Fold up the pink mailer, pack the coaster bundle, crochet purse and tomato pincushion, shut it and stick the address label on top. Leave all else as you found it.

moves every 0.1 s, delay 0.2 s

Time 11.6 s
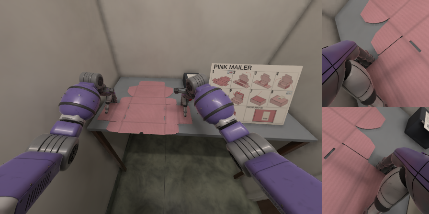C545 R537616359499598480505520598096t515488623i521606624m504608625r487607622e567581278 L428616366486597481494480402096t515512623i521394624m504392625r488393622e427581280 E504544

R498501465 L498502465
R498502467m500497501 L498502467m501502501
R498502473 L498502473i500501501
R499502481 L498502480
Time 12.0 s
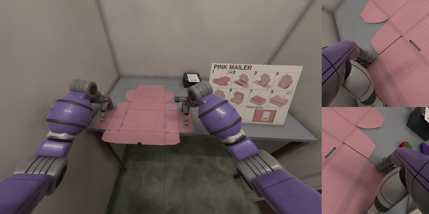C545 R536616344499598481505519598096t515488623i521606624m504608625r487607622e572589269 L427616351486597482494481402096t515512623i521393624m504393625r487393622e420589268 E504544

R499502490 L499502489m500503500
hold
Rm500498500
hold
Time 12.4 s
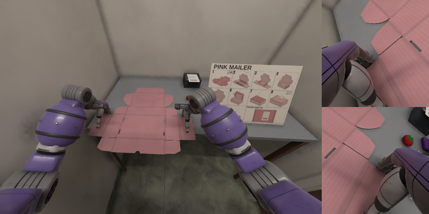C544 R536616336499598481505520598096t515488623i521606624m504607625r487607622e575592264 L426616342486597481494480402096t515512623i521395625m504393625r487393622e417592261 E504544

R500498501 L501498500500500500500
R500484508499498500500 L504486500502499499500
R499473515499495500500 L508475500506499498500m500499500
R495480513499489500500m500501500 L514479495512500498500
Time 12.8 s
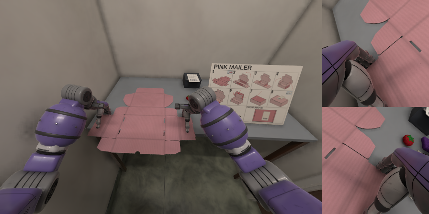C545 R536616336499598480505520598096t515488623i521606624m504606625r487607622e575592264 L426616342486597481494480402096t515512623i521395625m504395625r487393622e417592261 E504544

R492492509500485500500 L518489489516501497500m500498500
R491498507500483500500 L519494487518502496500
R490499507500483500500m500501500 L520495487518502496500
R490499507501483500500 L520495487517502496500
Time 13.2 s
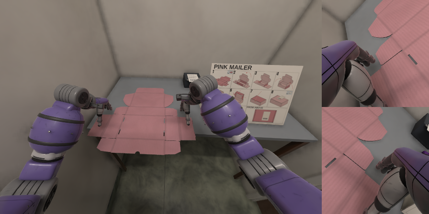C545 R534608341502598479491521597096t515488623i521606624m504606625r487607622e573587271 L432608340489599498494497400096t515512623i521396625m504394625r487393622e417595255 E504544

R491499507501483500500 L520495487518502495500
R491499506500483500500 L519495487518502496500
R491499506500483500500 L519496486518502496500
R491499507500483501500 L520496487518502496500
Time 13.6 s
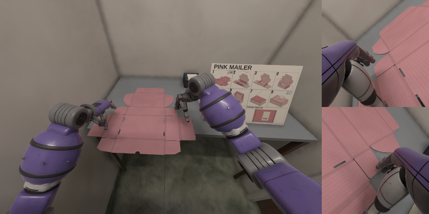C545 R530607344508598481466521592096t515488623i521606624m504606625r487607622e573584274 L441605336496597525491525404096t515512623i521396625m504394625r488393622e420603240 E504544

R490499507500483501500 L520496487518502496500
R491499507500483500500 L519496487518502496500
R491499506500483500500 L520497485518503496500
R490499506500483500500 L523499475516507496500
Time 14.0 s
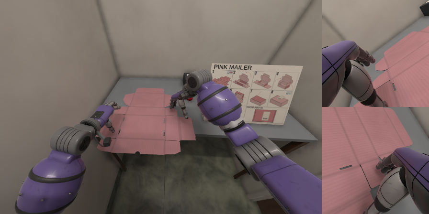C545 R526607347512598483443521579096t515488623i521606624m504606625r487607622e570580278 L450602331503586551491551414096t515512623i521396625m504394625r488393622e427607222 E504544

R491499506500483500500 L524502466514511496500
R491498507501483500500 L525503461514512495500
R491499507501484500500 L526503460513513495500
R491500507500483500500 L527503460513513496500
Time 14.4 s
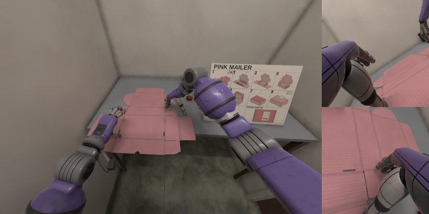C545 R522606350517598487424521561096t515488623i521606624m504606625r487607622e567576282 L460601321514571569487571430096t515512623i521396625m504394625r488393622e430605202 E504544

R490499506500483500500 L525505463513512496500
R490499506500483500500 L524511465513511496500
R491499507500483500500 L522520469512510496500
R492499507500483500500 L518535477511506495500
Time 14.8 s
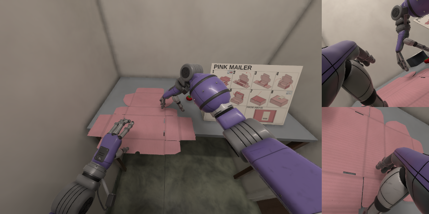C545 R518606353520598492411521540096t515488623i521606624m504606625r487607622e562570286 L472601304531554578481584449096t515512623i521396625m504394625r488393622e424596186 E504544

R490501506500484500500 L515544488509502496500
R484510505500488500500 L512531507504501498500
R481518504500492500500 L509512523
R481521502 L506503528
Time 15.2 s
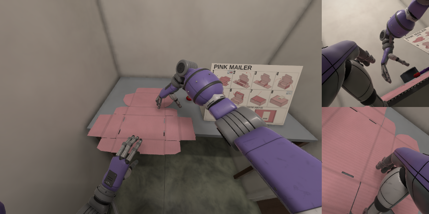C545 R514606356521598496404521516096t515488623i521606624m504606625r487607622e555563290 L480614294541538583483592466096t515512623i521396625m504394625r488393622e425595184 E504544

R485517501e489496501 L503499523500500500500
R492510500e496497501 L502499512
hold
R499500500 L500500500
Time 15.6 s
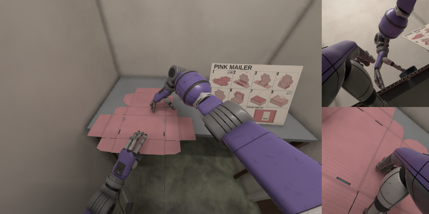C545 R506614357521598498403521509096t515488623i521606624m504606625r487607622e546560291 L483616304541537583483593467096t515512623i521396625m504394625r488393622e427601193 E504544

hold
hold
R500501500
R500503500
R500506500
